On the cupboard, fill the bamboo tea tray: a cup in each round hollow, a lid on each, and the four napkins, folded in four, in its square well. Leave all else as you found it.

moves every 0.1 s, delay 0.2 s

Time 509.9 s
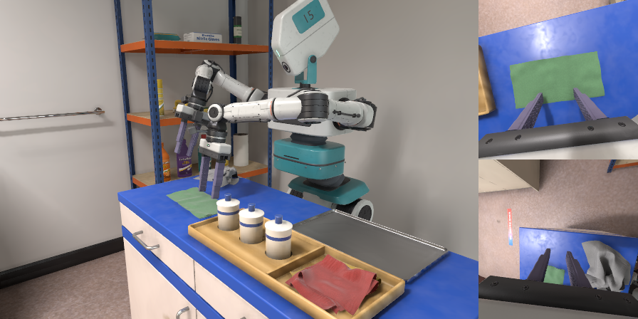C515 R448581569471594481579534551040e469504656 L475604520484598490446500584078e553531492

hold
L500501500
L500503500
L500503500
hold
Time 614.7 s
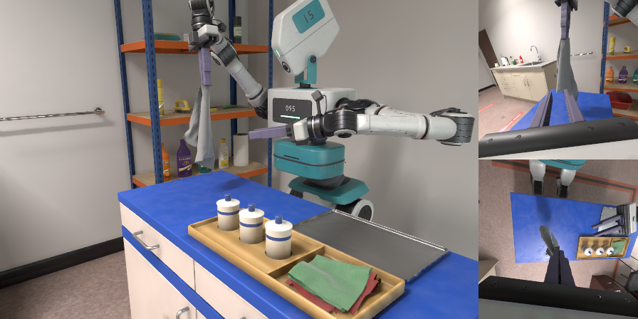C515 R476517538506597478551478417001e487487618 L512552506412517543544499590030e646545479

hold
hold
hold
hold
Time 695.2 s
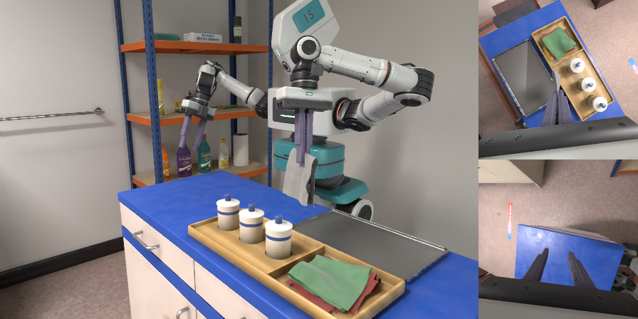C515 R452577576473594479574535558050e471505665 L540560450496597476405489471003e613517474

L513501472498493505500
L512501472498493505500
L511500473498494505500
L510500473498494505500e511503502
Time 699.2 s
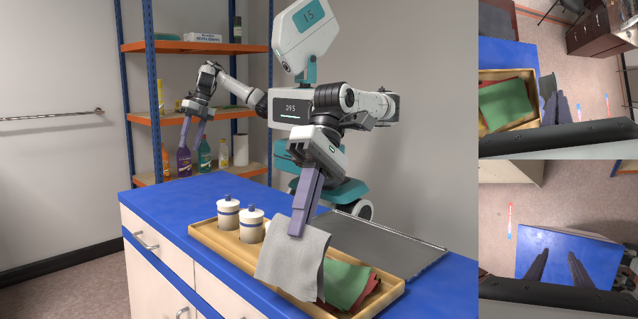C515 R452577576473594479574535558050e471505665 L524573378467579448436441451003e593531471

hold
hold
hold
hold
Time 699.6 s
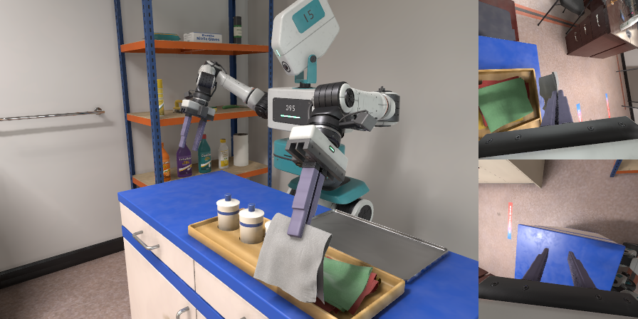C515 R452577576473594479574535558050e471505665 L524573378467579448436441451003e593531471

hold
hold
L500505501
L500510501500499501500
L501512500
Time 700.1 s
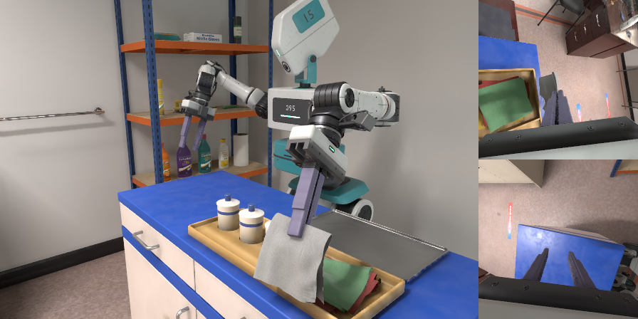C515 R452577576473594479574535558050e471505665 L524573378467579448436441451003e593531471

L501510501500500501500
L501509501
L502508501500500501500
L503507503
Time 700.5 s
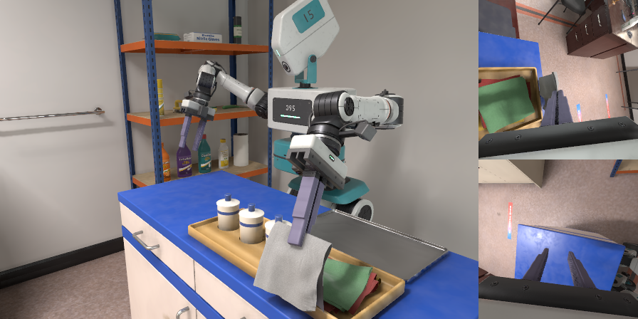C515 R452577576473594479574535558050e471505665 L524577379467578447437440450003e595532470

L505505504500500501500
L507504506499500501500
L510504508499500501500
L512504509
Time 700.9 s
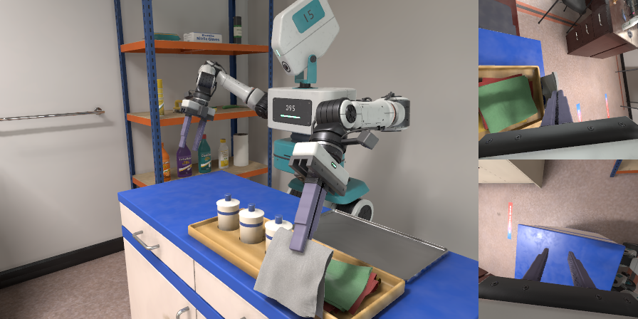C515 R452577576473594479574535558050e471505665 L525580380466578447438439450003e599534470

L513504510500500501500
L512504510
L511504509500500501500
L511504509499500501500
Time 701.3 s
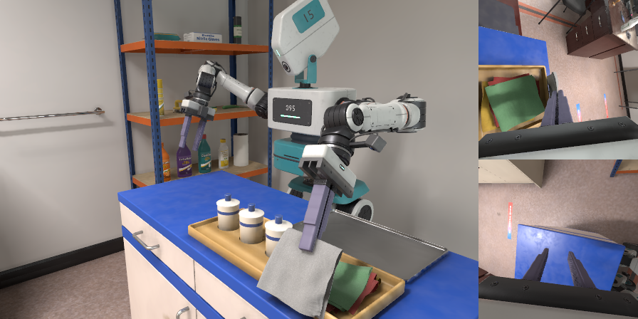C515 R452577576473594479574535558050e471505665 L530582384465577446439438451003e610534469

L511504509
L511505508500500501500
L510505508500500501500
L510505508
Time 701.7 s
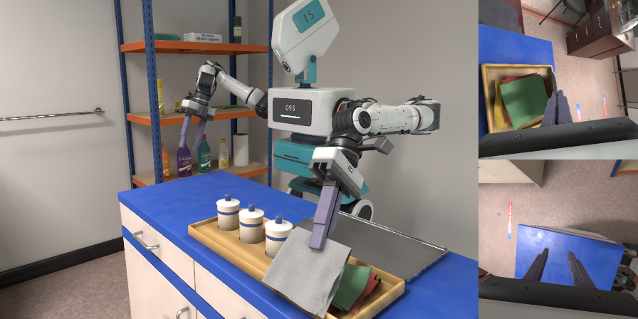C515 R452577576473594479574535558050e471505665 L535584388464576445439437452003e619536470

L510505509
L510505508500500501500
L510505508
L509505508499500501500
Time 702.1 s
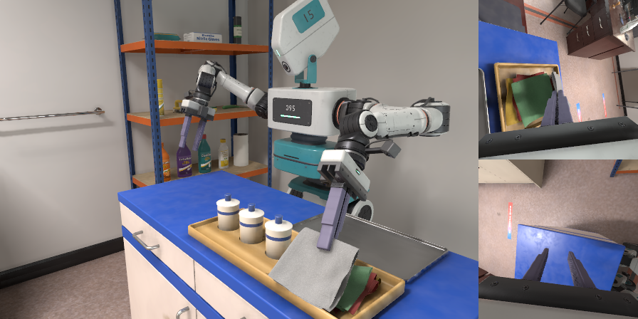C515 R452577576473594479574535558050e471505665 L539586391464575445440436452003e626537471

L508505507
L508506506
L508505506500500501500
L507505506
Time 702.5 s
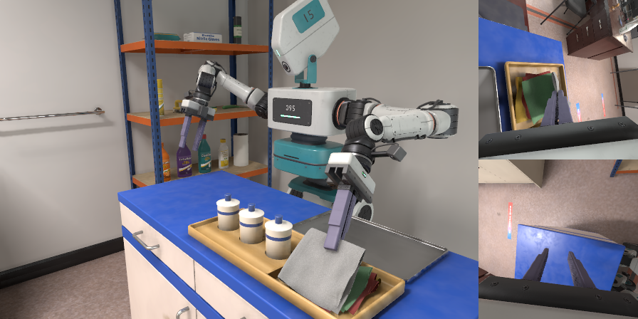C515 R452577576473594479574535558050e471505665 L543588395463574444441434453003e632539473

L507505505499500501500
L506506505
L506506505
L506505505500500501500
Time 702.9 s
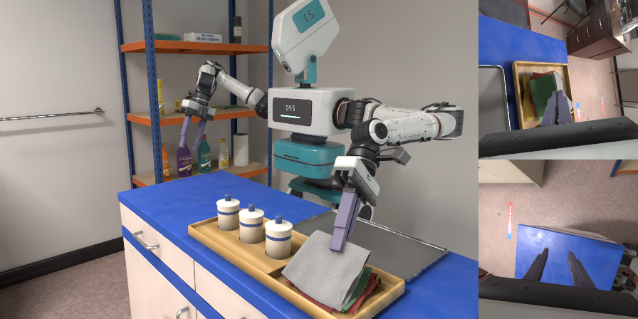C515 R452577576473594479574535558050e471505665 L547590397462573444442433453003e636540475

L506505504499500501500
L505506504
L504506504
L503503502500500501500
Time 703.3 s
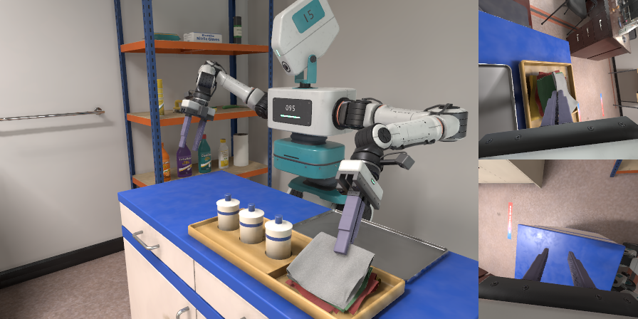C515 R452577576473594479574535558050e471505665 L549593399461572443443432454003e640541476

hold
hold
hold
hold
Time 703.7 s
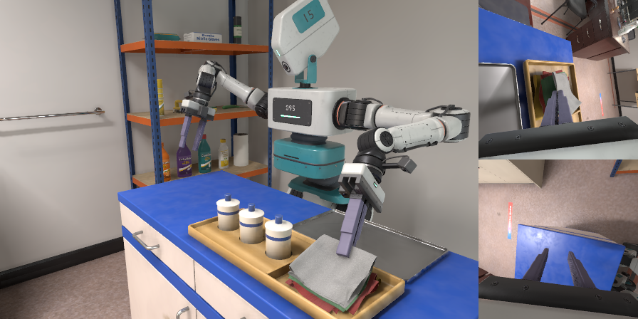C515 R452577576473594479574535558050e471505665 L551594400460572443443432454003e642542477

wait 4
L500500500500500500510
L499500499500500500506
L498499499499500500513
L498498499
L499498500500501500510
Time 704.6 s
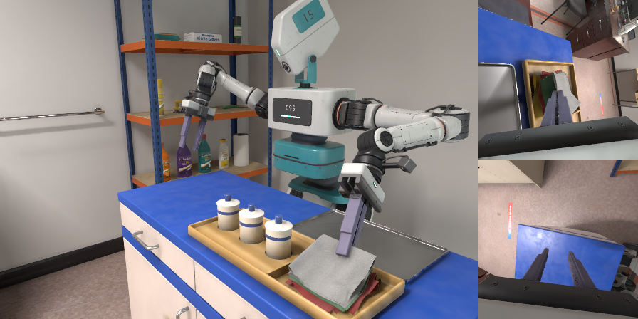C515 R452577576473594479574535558050e471505665 L550594400460572443443432454009e642542477

L502496502
L504495505500500500506
L506493508
L508492510
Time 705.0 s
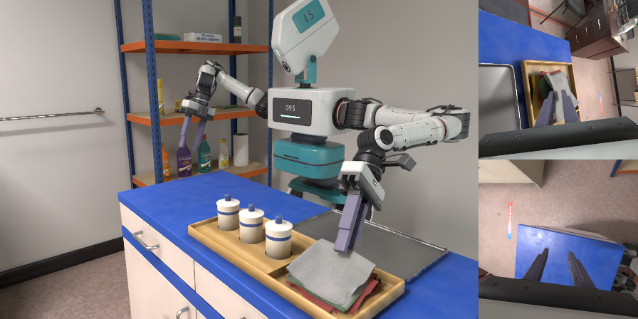C515 R452577576473594479574535558050e471505665 L551593400460571443443432455020e642542477

L509491510
L509490510
L508489511
L509488512500500499503
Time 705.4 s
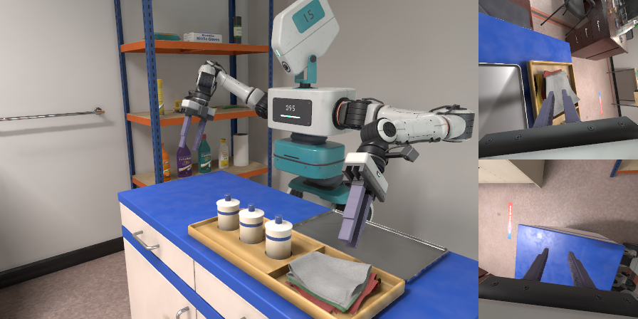C515 R452577576473594479574535558050e471505665 L554589405460571442443432455020e646542479

L509487513
L510487513500500500504
L510486513
L510487513
